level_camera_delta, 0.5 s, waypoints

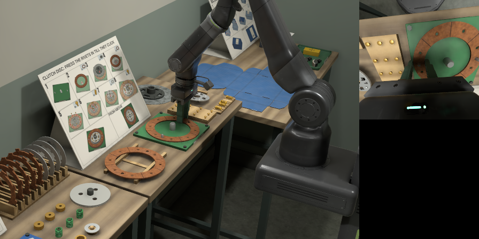R 76 914 1828, 0 100 0, -44 0 -90, 31. Base. Camera 939, 3 45 89, 100 -7 0

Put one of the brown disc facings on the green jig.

R500500500500499499511 B500500500
